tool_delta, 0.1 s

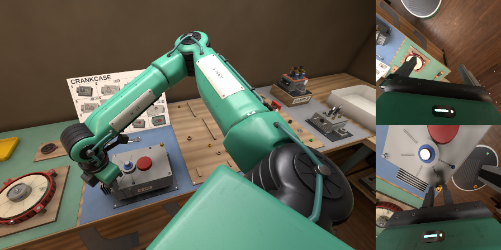R -242 495 254, 1 100 1, 88 0 -47, 22. L -516 170 -50, 0 100 0, -66 0 -75, 110. Base. Head -49 42. Camera 598, 0 67 74, 100 0 0

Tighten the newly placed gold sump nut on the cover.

R500501500500500498500 L500500500500500500500 B500500500 E501500
